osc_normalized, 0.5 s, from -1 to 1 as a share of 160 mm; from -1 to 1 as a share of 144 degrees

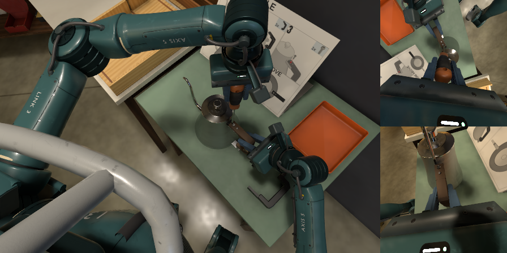R 437 -80 122, 32 72 -61, 92 -40 0, 22. L 457 -27 313, 0 0 -100, -46 89 0, 31. Base. Camera 181 -96 782, 32 26 -91, 42 -90 -11

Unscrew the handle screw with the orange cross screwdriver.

[0.000, 0.000, 0.000, 0.000, 0.000, 0.000, 1.00, 0.009, -0.011, 0.003, 0.003, 0.002, -0.413, 1.00, 0.000, 0.000, 0.000]
